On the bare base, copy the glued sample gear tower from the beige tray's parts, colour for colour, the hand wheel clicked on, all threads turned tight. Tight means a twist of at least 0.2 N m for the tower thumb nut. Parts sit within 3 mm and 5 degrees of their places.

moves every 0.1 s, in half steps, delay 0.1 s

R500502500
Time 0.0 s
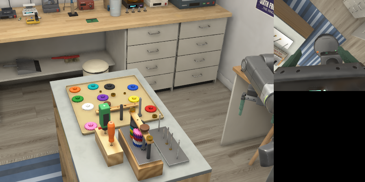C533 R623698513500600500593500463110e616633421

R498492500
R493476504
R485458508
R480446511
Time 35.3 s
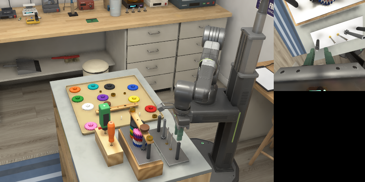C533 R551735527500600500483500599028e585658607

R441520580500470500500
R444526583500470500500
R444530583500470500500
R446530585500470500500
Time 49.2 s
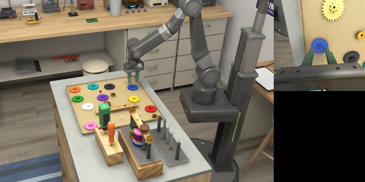C533 R502759670500600500411500454036e564641665

R496530499
R496532499
R496526499
R496514499
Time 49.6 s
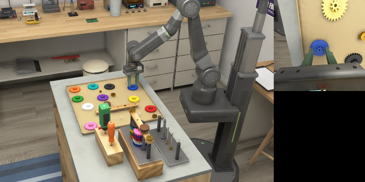C533 R502764670500600500411500455036e561642665

hold
hold
R496502501500498500464
hold
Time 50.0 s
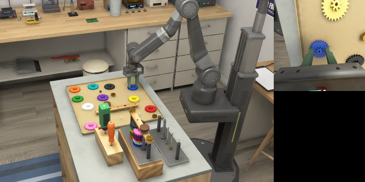C533 R502765670500600500411500454036e560643665

hold
R498502499
hold
hold
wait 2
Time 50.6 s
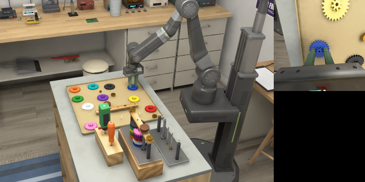C533 R502765670500600500411500454022e560643665

R498492499
R497474497500502500500
R504460481500504500500
R513452452500506498500
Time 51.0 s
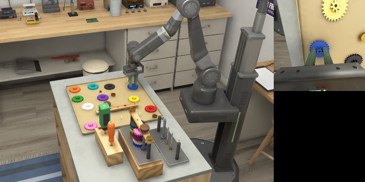C533 R502763670500600500411500454021e562642665

R521452427500508498500
R528458413500508500500
R531464406500508500500
R530468404498508499500
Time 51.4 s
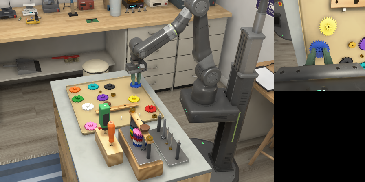C533 R507752655499600501409500459021e573638662

R528472403498508499500
R530474402500510498500
R530476402500510498500
R530476402498508500500
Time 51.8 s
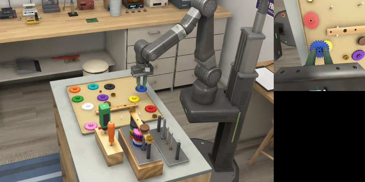C533 R515745634500600501406500465021e580637658

R531476400498508500500
R531478400498508499500
R529482400500510498500
R531482400500510498500
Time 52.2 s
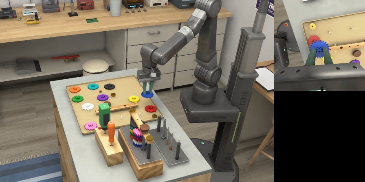C533 R522739612499600501404500471021e584637653

R531482398498508499500
R531484400498508500500
R531486400500508500500
R531486400500508498500
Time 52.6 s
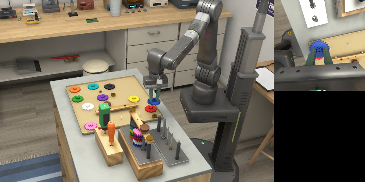C533 R530735590499600501402500478021e584638646

R531488398498510499500
R531490398498510500500
R532494402500508500500
R530498404500508498500
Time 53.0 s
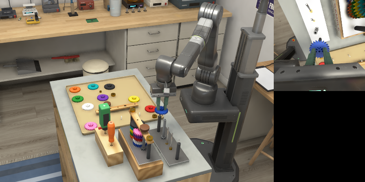C533 R538732567499600501401500485021e584642634

R524504420498506499500
R516512445500504500500
R509512469500504500500
hold
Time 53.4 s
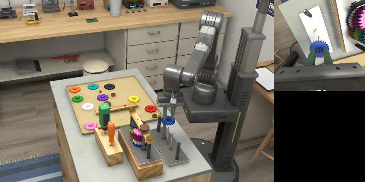C533 R544733550500600501401500490021e584647623

R498502499
hold
hold
R498516499
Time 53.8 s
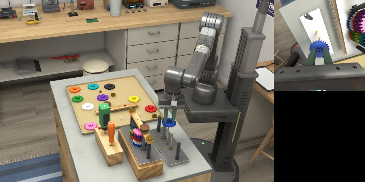C533 R544733549500600501400500491021e584648622

R498530499
R498532500
R496524501
R496518501
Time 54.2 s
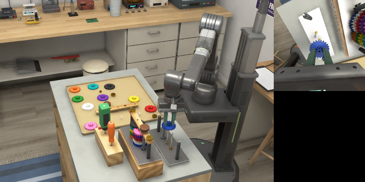C533 R544738548500600501400500491021e584649621

R498516500
R498510500
hold
hold
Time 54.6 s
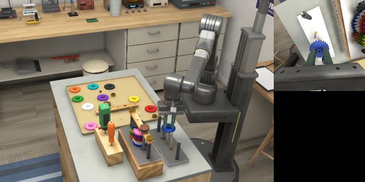C533 R544741548500600501400500491021e583649620

R498522500
R498546500
R498568500
R498578500
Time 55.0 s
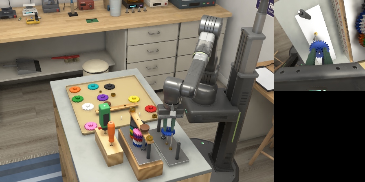C533 R544748549500600501400500491021e583650618

R498570500
R496552501
R496536501
R498524500
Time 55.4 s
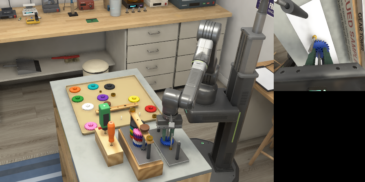C533 R544761549500600501400500491021e581654613

R498514500
hold
hold
R498504500500500500515
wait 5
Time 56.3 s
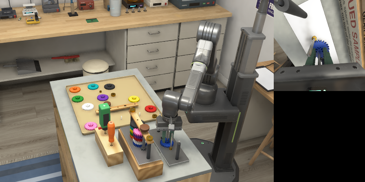C533 R544763548500600501400500491021e580655612

hold
hold
R498494500
R498474500
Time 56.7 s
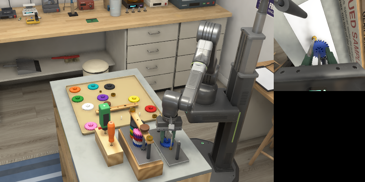C533 R544763548500600501400500491036e580655612

R496446501
R496420501
R495410503
R493414506
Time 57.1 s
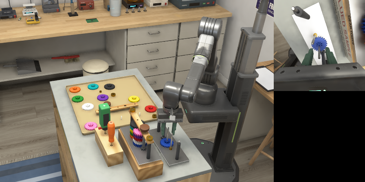C533 R544749549500600500400500491036e582652616

R476428520
R453448542
R432468560
R424486568
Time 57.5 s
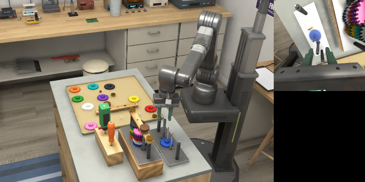C533 R537734555500600500400500491036e582647624

R422496570
R423504572500498500500
R423508572
R420510571
